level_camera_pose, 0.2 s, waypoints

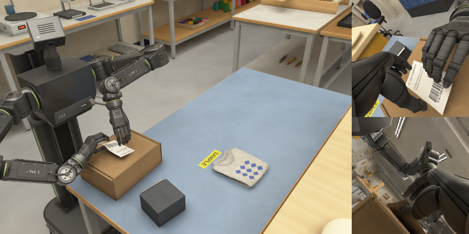R -314 740 970, 62 40 67, 10 -89 44, 17, tips 12 23 104, 18 53 105, 3 53 106, -10 53 102, -23 55 92. L -257 721 974, -4 100 1, -41 -2 91, 68, tips 12 1 104, 18 -80 105, 3 -80 105, -11 -80 102, -23 -81 89. Base. Camera 882, -2 55 84, 100 4 0
R421685493562540567510411544017t500500500i500500500m500500500r500500500l500500500 L436680493496600501459498591068t500500500i500500500m500500500r500500500l500500500 B500500500

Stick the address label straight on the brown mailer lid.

Ri500500501 L434684492496600499458499591068r500501500
